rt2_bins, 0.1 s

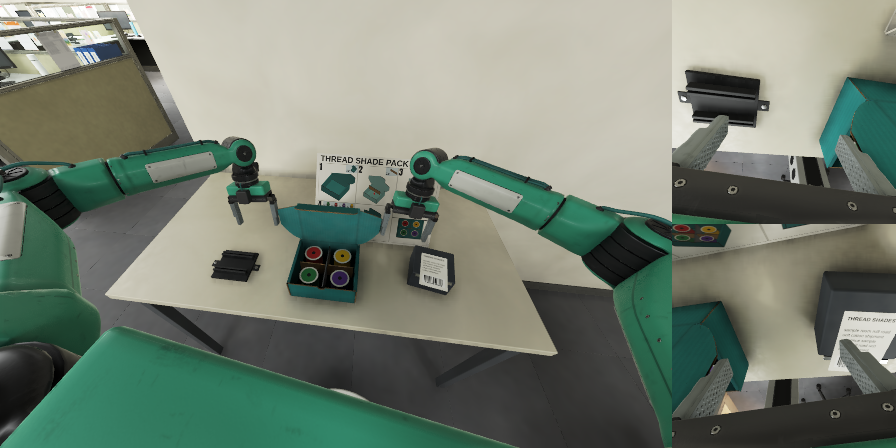R 599 -66 157, -27 7 -96, 12 -99 -11, 110. L 546 372 156, -25 -13 -96, 12 -99 10, 110. Base. Head 14 46. Camera 134 21 649, 67 17 -72, 24 -97 0

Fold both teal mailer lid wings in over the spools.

0 125 129 128 128 128 128 0 124 127 128 128 128 128 0 128 128 128 128 128
